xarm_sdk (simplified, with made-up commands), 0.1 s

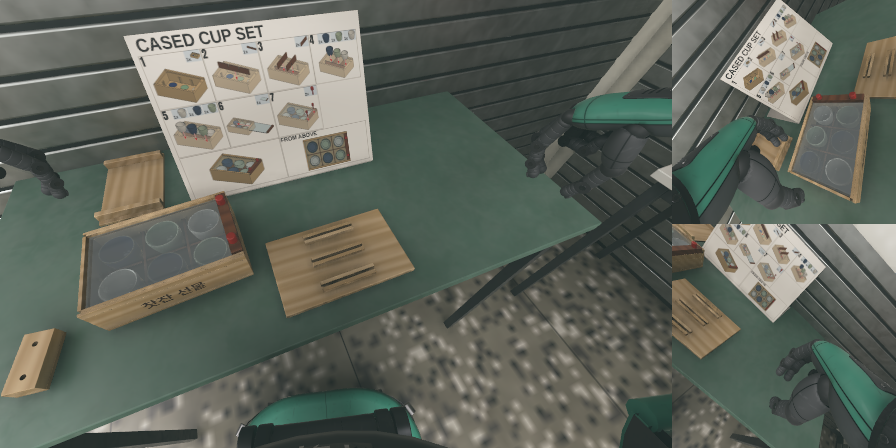R 380 -330 1001, 0 1 -100, 91 42 1, 30, tips 15 24 124, 24 69 125, 7 69 125, -10 40 66, -21 39 60. L 379 331 1003, -1 0 -100, -90 43 0, 70, tips 15 -4 124, 24 -89 125, 6 -89 125, -10 -40 66, -21 -39 59. Base. Camera 146 -9 1257, 58 -8 -81, -10 -99 2
right.set_servo_cartesian([380.0, -330.2, 1001.3, 179.7, -0.5, 114.7])
right.set_gripper_position(264)
right.move_thumb(14.5, 24.1, 124.4)
right.move_index(23.7, 68.8, 125.3)
right.move_middle(6.6, 69.2, 125.3)
right.move_ring(-9.8, 40.4, 66.1)
right.move_little(-21.5, 38.8, 59.7)
left.set_servo_cartesian([378.7, 330.7, 1002.6, 179.7, -0.2, -115.3])
left.set_gripper_position(620)
left.move_thumb(14.7, -4.2, 124.3)
left.move_index(23.7, -89.2, 125.1)
left.move_middle(6.5, -89.2, 125.1)
left.move_ring(-10.1, -40.3, 65.9)
left.move_little(-21.4, -39.2, 59.3)
base.move(0.0, 0.0, 0.0)

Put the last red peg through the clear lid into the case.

finish()
